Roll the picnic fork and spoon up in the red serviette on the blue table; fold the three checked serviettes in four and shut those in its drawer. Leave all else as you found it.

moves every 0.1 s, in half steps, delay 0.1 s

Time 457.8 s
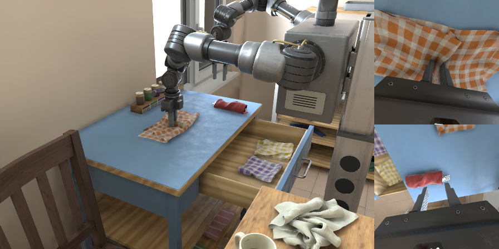C525 R538616626500600500414500551040e588526655 L483653576500600500550500587016e495552523

hold
L502502498500500500500
hold
L500502500500500500511
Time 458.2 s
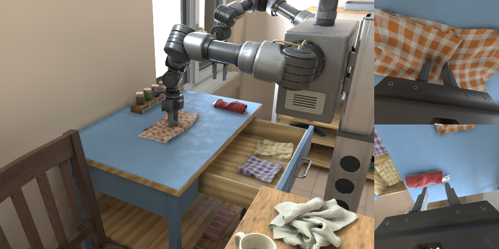C525 R538616626500600500414500551040e588526655 L483653576499600500550500587028e495552523

L500502500
L502502500500500500512
L502502500
L502504500
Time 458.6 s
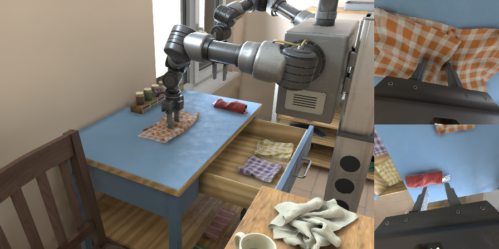C525 R538616626500600500414500551040e588526655 L483653576499600500550500587051e495552523

L502502498
hold
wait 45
L500502500500500500511
L502502500
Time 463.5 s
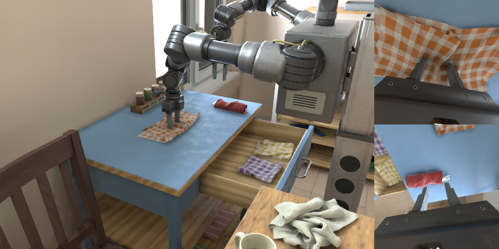C525 R538616626500600500414500551040e588526655 L483653576499600500550500587051e495552523

hold
hold
L500498498500500500512
hold
